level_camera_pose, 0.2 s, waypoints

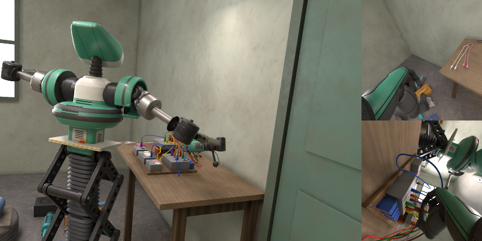R 85 425 1594, -29 37 88, -95 -4 -30, 0, tips 17 35 106, 19 55 108, 7 46 61, -10 44 55, -22 43 50. L -602 273 1913, 30 95 -2, -8 0 -100, 10, tips 18 -29 106, 17 -65 108, 7 -43 74, -10 -40 66, -21 -39 59. Base. Camera 545, 2 16 99, 100 -9 0
R521606649471537588405496470000t500500500i500500500m500500500r500500500l500500500 L350568728530595498492500400010t500500500i500500500m500500500r500500500l500500500 B500500500

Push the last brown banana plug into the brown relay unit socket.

R518607648470537588405496470000t502512494i502488493l501500501 L350568728530595498492500400011
